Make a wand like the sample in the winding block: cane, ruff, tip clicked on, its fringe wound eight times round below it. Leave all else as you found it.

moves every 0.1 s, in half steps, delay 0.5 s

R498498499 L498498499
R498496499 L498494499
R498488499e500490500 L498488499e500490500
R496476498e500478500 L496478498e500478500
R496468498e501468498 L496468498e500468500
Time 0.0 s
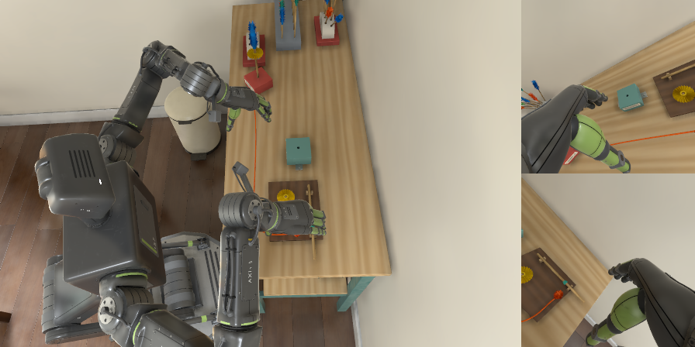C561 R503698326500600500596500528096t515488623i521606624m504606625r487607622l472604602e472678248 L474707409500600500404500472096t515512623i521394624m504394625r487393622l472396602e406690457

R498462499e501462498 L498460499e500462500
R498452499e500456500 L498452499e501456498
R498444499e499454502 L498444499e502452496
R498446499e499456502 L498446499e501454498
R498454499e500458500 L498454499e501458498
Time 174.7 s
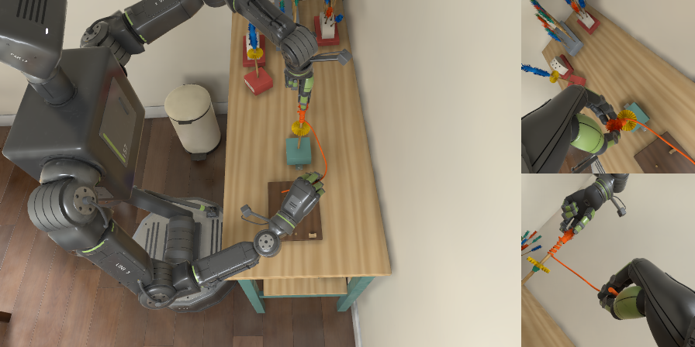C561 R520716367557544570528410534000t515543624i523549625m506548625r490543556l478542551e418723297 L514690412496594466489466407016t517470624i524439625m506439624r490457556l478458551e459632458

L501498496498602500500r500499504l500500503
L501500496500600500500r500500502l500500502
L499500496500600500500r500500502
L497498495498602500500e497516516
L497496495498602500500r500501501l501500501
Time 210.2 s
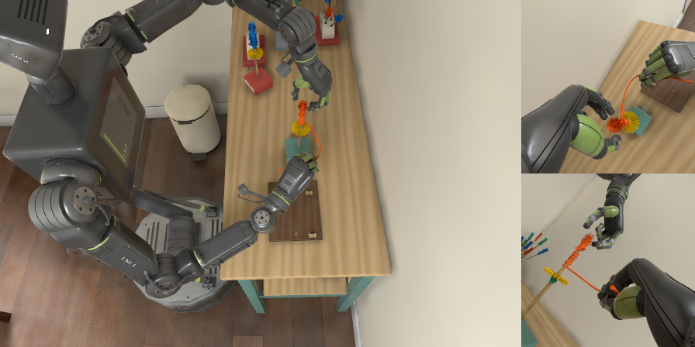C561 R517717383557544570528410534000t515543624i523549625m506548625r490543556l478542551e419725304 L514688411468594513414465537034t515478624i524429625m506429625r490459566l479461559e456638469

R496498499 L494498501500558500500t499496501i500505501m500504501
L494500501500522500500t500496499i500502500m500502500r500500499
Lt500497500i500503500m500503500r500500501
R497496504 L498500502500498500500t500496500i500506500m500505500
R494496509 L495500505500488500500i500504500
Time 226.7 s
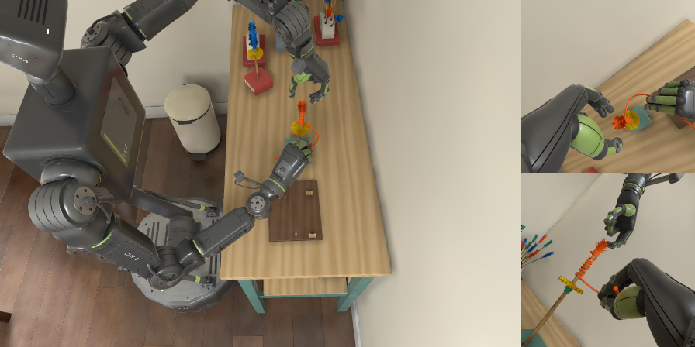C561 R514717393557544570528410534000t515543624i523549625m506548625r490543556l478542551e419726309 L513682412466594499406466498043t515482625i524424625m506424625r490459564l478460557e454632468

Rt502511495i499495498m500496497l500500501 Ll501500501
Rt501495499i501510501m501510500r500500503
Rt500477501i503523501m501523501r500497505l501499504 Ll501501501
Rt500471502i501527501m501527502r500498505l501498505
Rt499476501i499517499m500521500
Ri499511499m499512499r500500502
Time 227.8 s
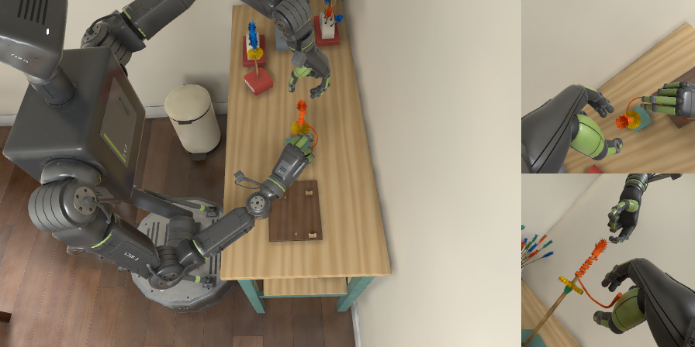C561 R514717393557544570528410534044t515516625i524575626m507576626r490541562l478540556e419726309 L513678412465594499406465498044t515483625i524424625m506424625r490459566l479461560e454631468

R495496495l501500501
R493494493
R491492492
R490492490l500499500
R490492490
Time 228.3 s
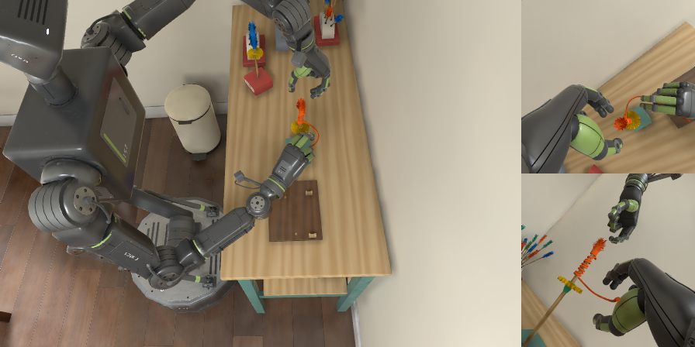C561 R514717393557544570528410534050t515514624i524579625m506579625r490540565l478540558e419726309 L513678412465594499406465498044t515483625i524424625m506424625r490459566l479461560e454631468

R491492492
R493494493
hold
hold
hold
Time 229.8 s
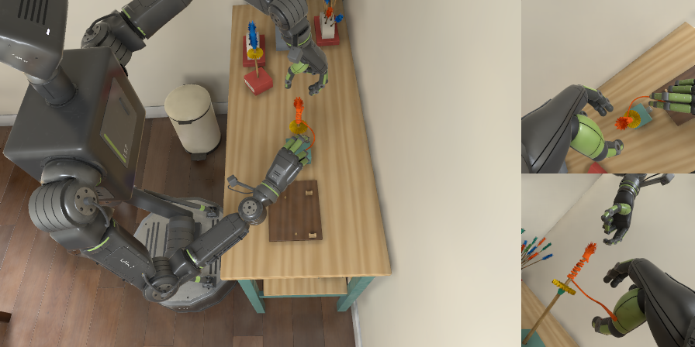C561 R509714388557544570528410534059t515510624i524584625m506584625r490540566l479539559e417725301 L511675414466594499406466497049t515485625i524421625m506421625r490459566l479461560e453630469

R470470439 L444486533
R472470437 L459490522
R477474442 L473494513
R482480458 L487496505
R489486475
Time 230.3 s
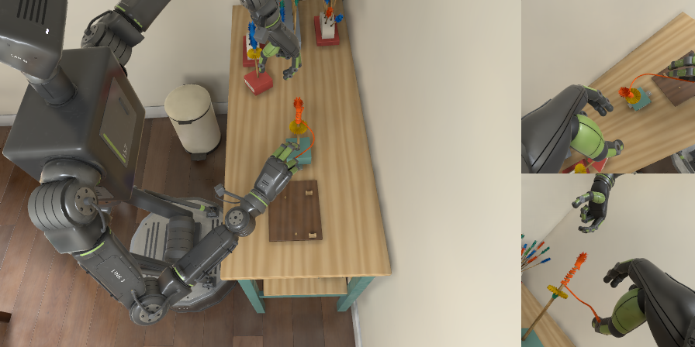C561 R503708379557544569528410534059t515510624i524584625m506584625r490540566l479539559e414721287 L495671423466594499406466497049t515485625i524421625m506421625r490459566l479461560e441628483

R494492489
hold
hold
hold
hold
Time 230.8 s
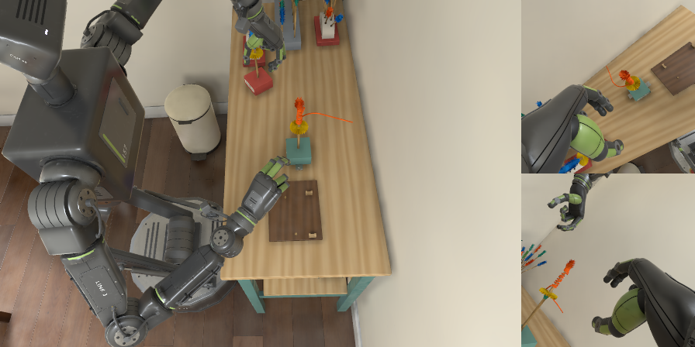C561 R496702364557544569528410534059t515510624i524584625m506584625r490540566l479539559e406716275 L485669429466594499406466498049t515485625i524421625m506421625r490459566l479461560e434628490

hold
hold
hold
hold
hold
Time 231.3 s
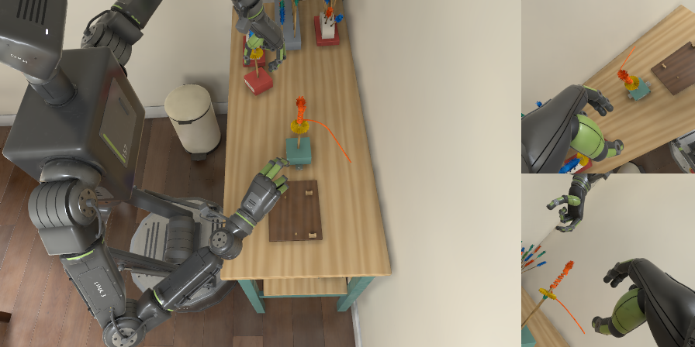C561 R495701362557544570528410534059t515510624i524584625m506584625r490540566l479539559e405715274 L485669429465594499406465498049t515485625i524421625m506421625r490459566l479461560e434628490

hold
hold
hold
hold
hold
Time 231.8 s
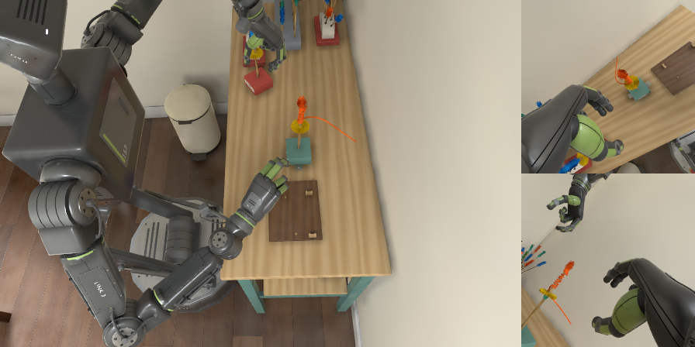C561 R496701362557544570528410534059t515510624i524584625m506584625r490540566l479539559e405715274 L485669429465594499406465498049t515485625i524421625m506421625r490459566l479461560e434628490

hold
hold
hold
hold
hold
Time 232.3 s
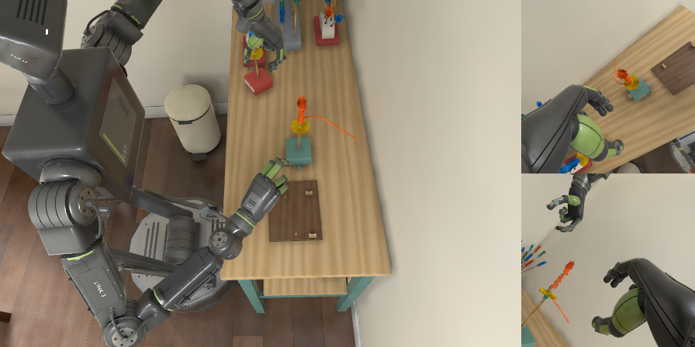C561 R496701362557544570528410534059t515510624i524584625m506584625r490540566l479539559e405715274 L485669429465594499406465498049t515485625i524421625m506421625r490459566l479461560e434628490

hold
hold
hold
hold
hold
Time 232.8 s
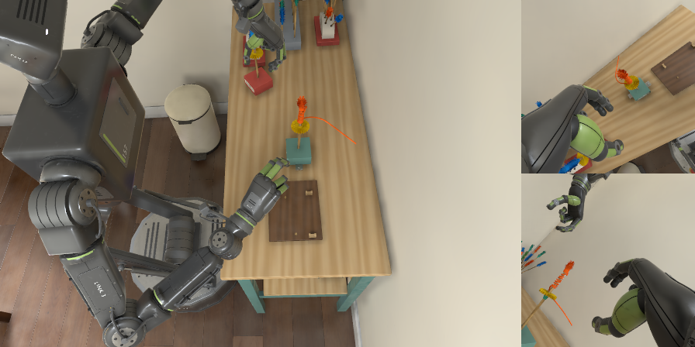C561 R496701362557544570528410534059t515510624i524584625m506584625r490540566l479539559e405715274 L485669429465594499406465498049t515485625i524421625m506421625r490459566l479461560e434628490

hold
hold
hold
hold
hold
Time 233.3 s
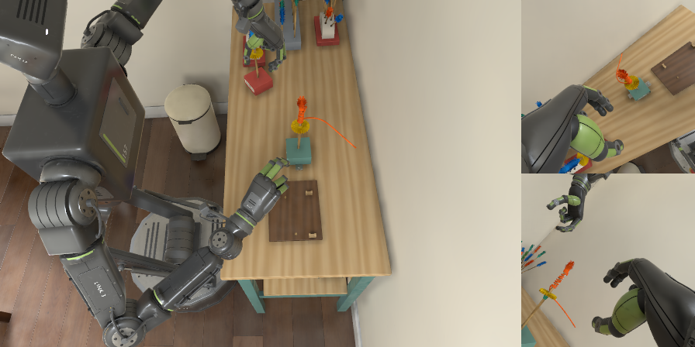C561 R496701362557544570528410534059t515510624i524584625m506584625r490540566l479539559e405715274 L485669429465594499406465498049t515485625i524421625m506421625r490459566l479461560e434628490

hold
hold
hold
hold
hold
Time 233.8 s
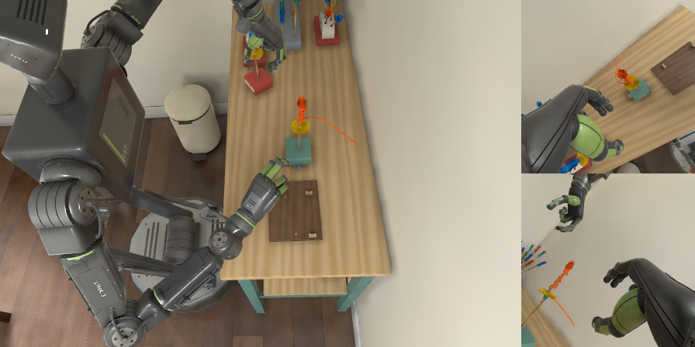C561 R496701362557544570528410534059t515510624i524584625m506584625r490540566l479539559e405715274 L485669429465594499406465498049t515485625i524421625m506421625r490459566l479461560e434628490

R500500500500496500500t501502500i500499500 L505500497500496498500t500494500i500505500m500505500
R504500503500490500500t501507500i499497500m500497500r500500499 L511502494500490498500
R506502509500482500500t500503500i500497500r500499500 L521504488500484500500t500494500i500505500m500505500
R510504512500474500500t500507500i500497500m500497500r500500499 L532508484500476500500t500498500i500501500m500501500
R515506515500468500500t500498500i500499500m500499500r500500501 L541510482502470500500t500493499i500503500m500504499r500500498l500499499
R517506518500464500500e558496524 L545512479502466500500t500497499i500502500m500502499r500500499
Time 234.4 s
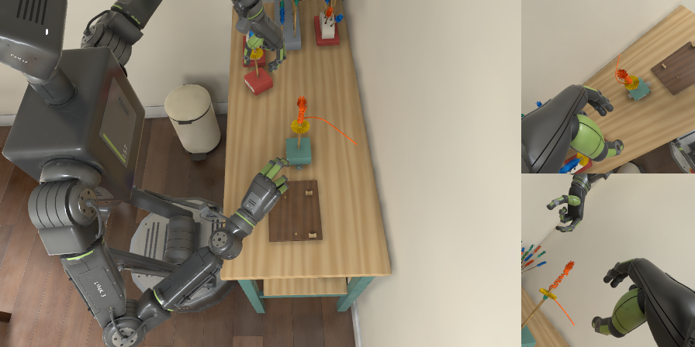C561 R496701362557544570528410534059t515510624i524584625m506584625r490540566l479539559e405715274 L485669429465594499406465498049t515485625i524421625m506421625r490459566l479461560e434628490

R514504519500462500500i500501500 L546512477500464498500t500491498i500505499m500505499r500500498l500499498
R515504517500462500500 L546514477500464498500t500503500i500500501m500500501r500500501l500500501e533492458
R514506519500462500500 L546518477500464500500i500499500m500499501e534494454
R514506521500462500500 L546524477500464500500
R514506521500460500500 L541532478500468498500
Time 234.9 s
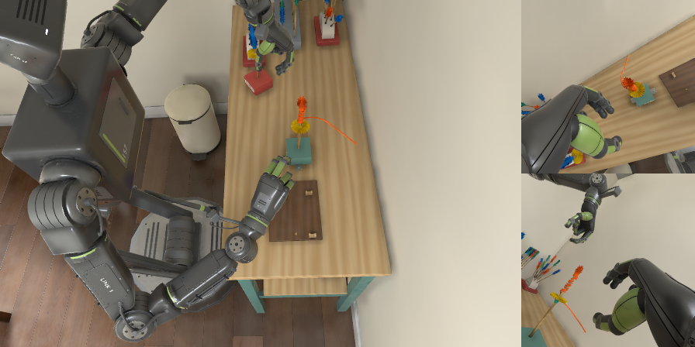C561 R498702365542544579521410539050t515516624i524581625m506581625r490540565l479539559e411717279 L493671425466594493408465480037t515479625i524426625m506426625r490459566l479461560e440627485

R516504522500462500500 L537532481500472498500
R512504521498466500500 L526526485500480498500
R509504516498472500500 L514520491500488500500
R506500511500480500500 L505510495
R502500509500486500500
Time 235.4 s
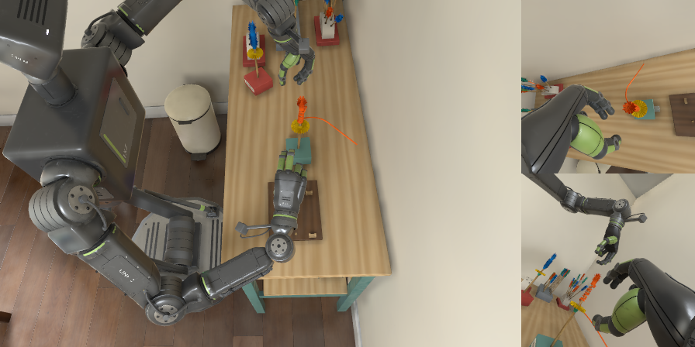C561 R501705371511543589505410543054t515512624i524581625m506581625r490540566l479539559e430714288 L507677419470594482421465450035t515478624i524428625m506428625r490459566l479461560e450626473

L496496499500500498500
hold
hold
hold
hold
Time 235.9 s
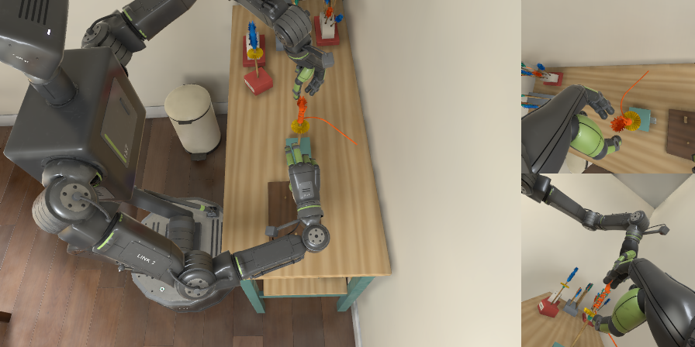C561 R504706376485543589492410542054t515512624i524581625m506581625r490540566l479539559e446706300 L514684415474594478430465438036t515479624i524428625m506428625r490459566l479461560e455629466

L492506498m500501500
L488514498t500495500i500502500m500503499r500500499l500500499
L490520500t500500501i500499500m500501500r500501500
L494522499t500495499i500502500m500503499r500500499
L496520499t500501500i500500501m500499500r500500501
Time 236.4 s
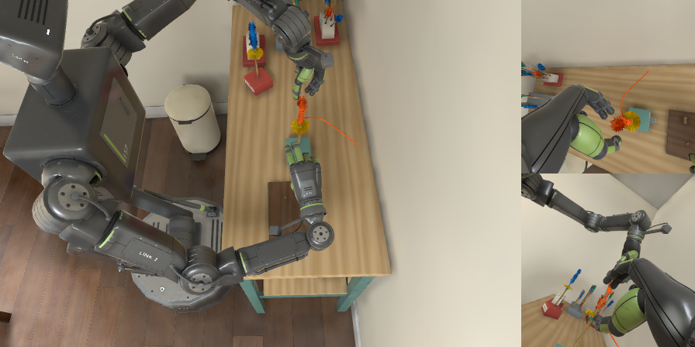C561 R504706377482543588491410543054t515512624i524581625m506581625r490540566l479539559e448705302 L514684415474594478429466438036t515479624i524428625m506428625r490459566l479461560e455629466

L498514500t500494500i500505500m500505500l500500501
L498506500t500499500i500504500m500501500
L498502500t500495499i500503499m500503499r500500499l501500500
Lt500497500i500504500m500504500r500500499
Li500504500
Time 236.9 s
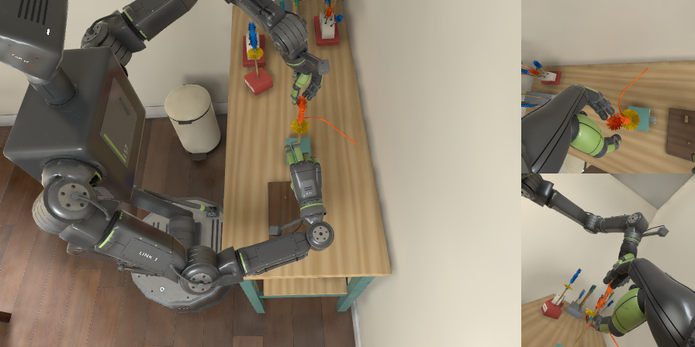C561 R504706377482544588491410543054t515512624i524581625m506581625r490540566l479539559e448705302 L512689415474594478430466438031t515476624i524429625m506430625r490460566l479461559e455631467

Lm500503501
Lt500497500i500505500m500504500
Lt500496500
Lt500497499i500501499m500502499
Lt500490497i499503499m500504498r500500498l500500498
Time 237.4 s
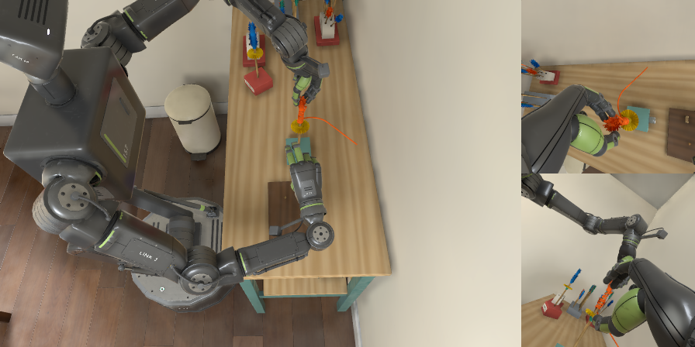C561 R504706377482543588491410543054t515512624i524581625m506581625r490540566l479539559e448705302 L513691415474594478430466438023t515471624i524433625m506434624r490460566l479461559e455632467

Lt501484495i499506498m500507497r500500497
Ll500500497
Lt501485495i499507498m499510496r500500497
Lr500500497l500500498
L496498499l500499498
L496500497500508500500r500500497l501499498
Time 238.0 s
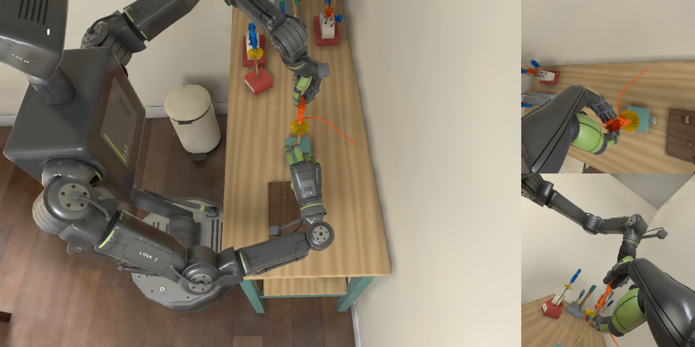C561 R504706377482543588491410543054t515512624i524581625m506581625r490540566l479539559e448705302 L513690415474594478430466438017t516469624i524438625m506437625r490460565l479461559e455632467

L496500497498518500500
L499500496498532502500r500499497l500499498e499504504
L499498494500548502500
L497498493500566500500
L498500491498578500500r499499498l500499498
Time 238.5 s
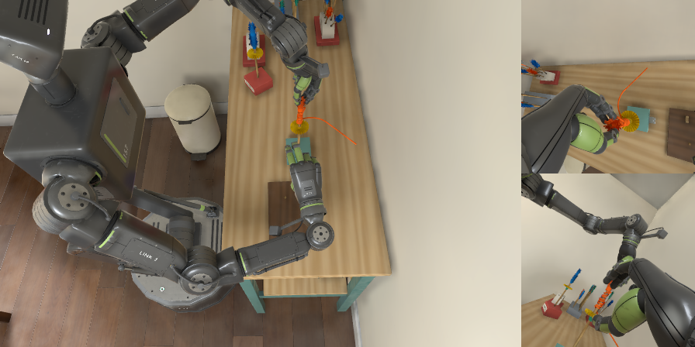C561 R504706377482543588491410543054t515512624i524581625m506581625r490540566l479539559e448705302 L512690415474594478429466438014t516467623i524439625m505437625r491460561l479460555e455632467

L498500491498588500500e498514510
L498498491498596500500e501512504
L495498493500602500500t499486496r500498499
L495498495500606500500
L495498497500606502500
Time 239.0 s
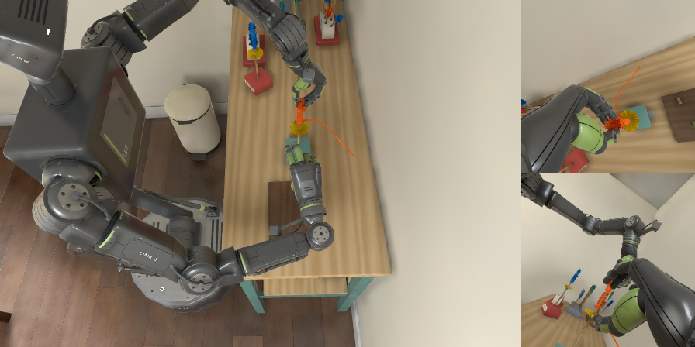C561 R504706377482543588491410543054t515512624i524581625m506581625r490540566l479539559e448705302 L512691414467594492409466475014t516467623i524439625m505437625r491459558l479459552e455634469

L493500496500602502500
L493500496498594500500e511518484
L494500501498584500500e512512482
L494500501500572500500
L494500501500558500500
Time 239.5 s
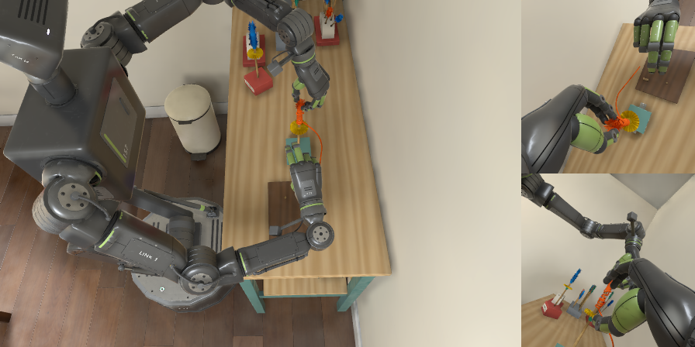C561 R504706377482543588491410543054t515512624i524581625m506581625r490540566l479539559e448705302 L512690413474594522427466559013t516467624i524439625m505438625r490457556l478458551e455639471

L496500501502540500500
L496500501502524500500
hold
hold
L498500502502500500500
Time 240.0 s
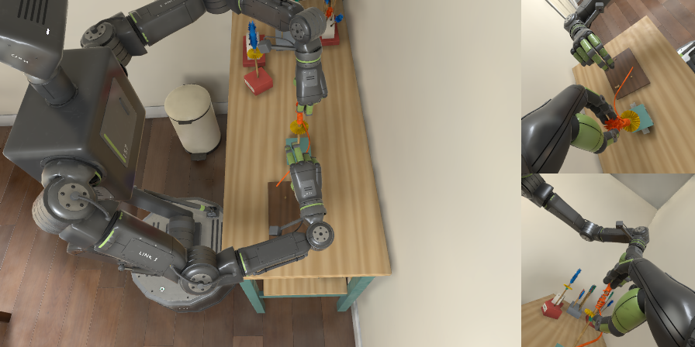C561 R504706376482543588491410543054t515512624i524581625m506581625r490540566l479539559e448705302 L512690413497594533491466594013t516467624i524440625m505438625r490457556l478458551e458643467

hold
hold
Lt498486495m501508497
hold
hold
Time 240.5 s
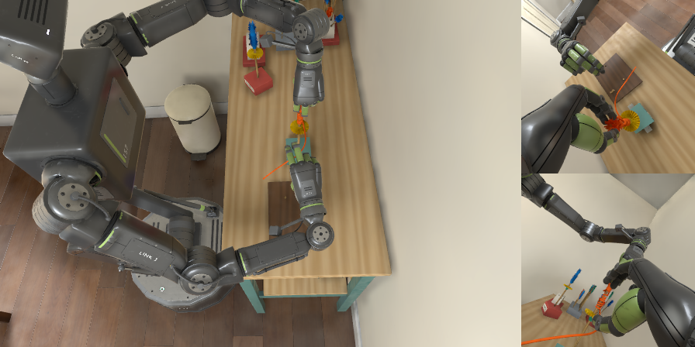C561 R504706377482543588491410543054t515512624i524581625m506581625r490540566l479539559e448705302 L512690413502594534506466594013t516467624i524440625m505438625r490457556l478458551e458645466

hold
R498504502
R498514502
R499526504
R501536506
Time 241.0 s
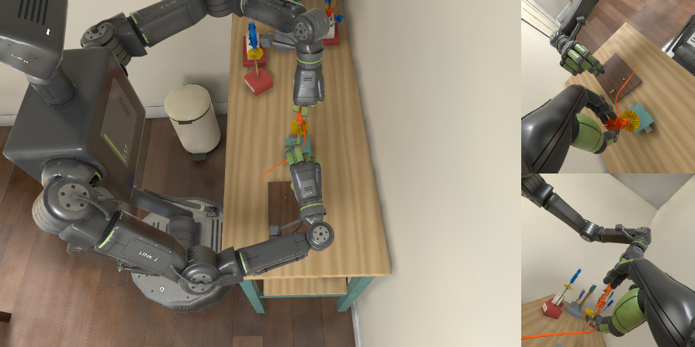C561 R504706377482543588491410543054t515512624i524581625m506581625r490540566l479539559e448705302 L512690413502594534506466594013t516467624i524440625m506438625r490457556l478458551e459645465

R500544512
R499548516
R495546525
R491540533498500500500
R490532541
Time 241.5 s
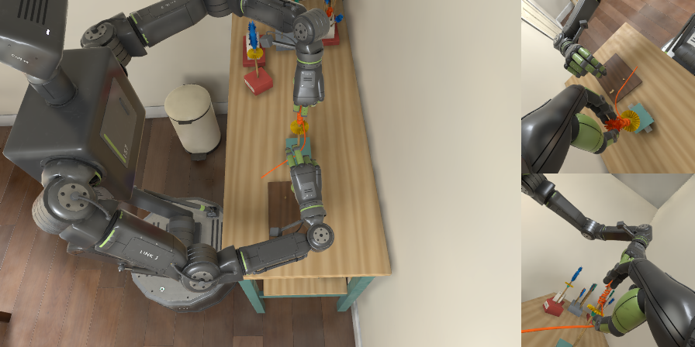C561 R505710377482543588491410543054t515512624i524581625m506581625r490540566l479539559e448706303 L512690412502594534506466594013t515467624i524440625m506438625r490457556l478458551e459645465

R489524545
R489518543
R490516537e509492526
R492512527e509492518
R495506515
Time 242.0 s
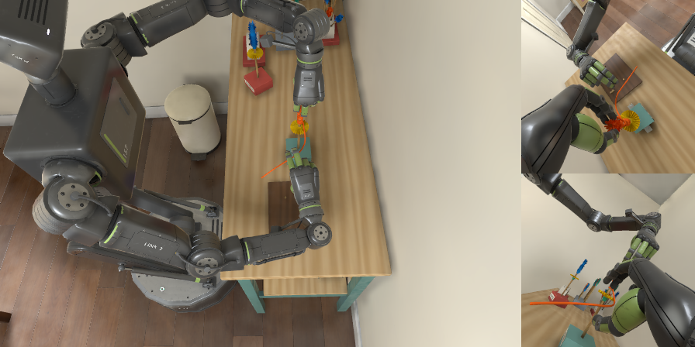C561 R504724384482544588491410543054t515512624i524581625m506581625r490540566l479539559e449706312 L512690413502594534506466594013t515467624i524440625m506438625r490457556l478458551e459645465

hold
hold
R496496499t500506500i500495500m500495500
hold
Ri500495500m500495500
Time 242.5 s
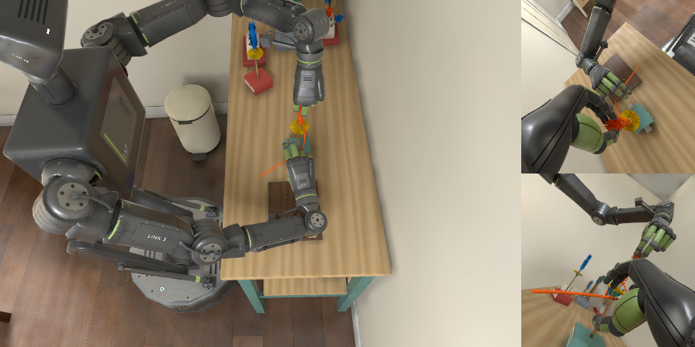C561 R502728393482544588491410543054t515512624i524581625m506581625r490540566l479539559e450706319 L512690413502594534506466594013t515468624i524440625m506438625r490457556l478458551e459644465

Rt500504500i500495500m500495500
Rt500503500i500495500m500495500
Rt500503500i500495500m500495500
Rt500503500i500495500m500495500
Rt500503500i500495500m500496500
Rt500504500i500495500m500495500
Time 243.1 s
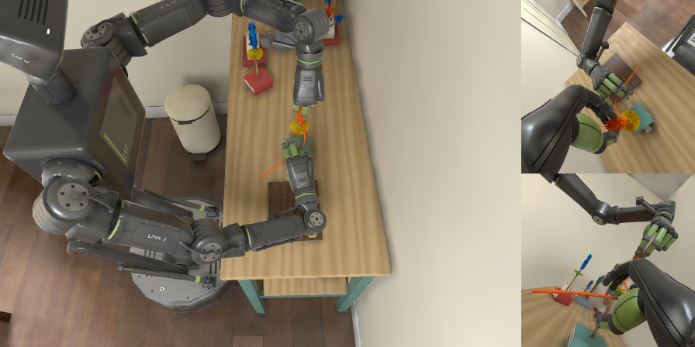C561 R502729394482544588491410543044t515517624i524577625m506576625r490540566l479539559e450706319 L512690413502594534506466594013t515468624i524440625m506438625r490457556l478458551e459645465

Rt500504500i500495500m500496500
Rt500504500i500495500m500496500
Rt500504500i500495500m500495500
Rt499504500i500495500
Rt499504500i500495500m500495500
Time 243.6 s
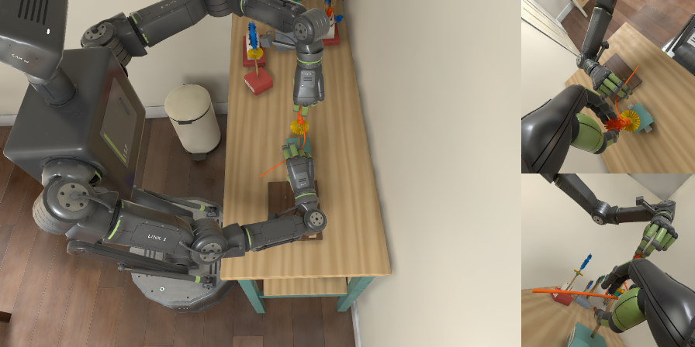C561 R502729394482544588491410543032t515522624i524569625m506569625r490540566l479539559e450706319 L512690413502594534506466594013t515468624i524440625m506438625r490457556l478458551e459645465

Rt500504500i500495500m500495500
Rt500504500i500494500m500495500
Rt500504500i500494500m500495500
Rt500504500i500494500m500495500
Rt500504500i500495500m500495500
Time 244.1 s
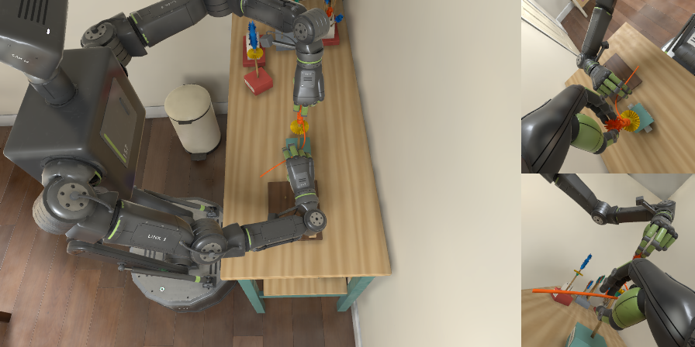C561 R502729394482544588491410543021t516527624i524562625m506563625r490540566l479539559e450706319 L512690413502594534506466594013t515468624i524440625m506438625r490457556l478458551e459645465

Rt500504500m500496500
Rt500505500
Rt500505500
Rt500505500
Rt500505500
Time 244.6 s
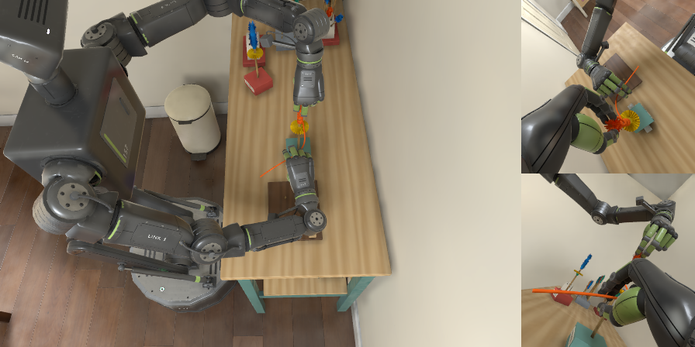C561 R502729394482544588491410543006t515533624i524553626m506555625r490540566l479539559e450706319 L512690413502594534506466594013t515468624i524440625m506438625r490457556l478458551e459645465

Rt500503499i499499499m500498499
Rt500506497i499497498m500496498r500500498l500501499
Rt500505498m500497499r500500497l501500497 Lt500485495
Rt500504499i499498499m500498499l501500497
R496498497r500500497l500500498
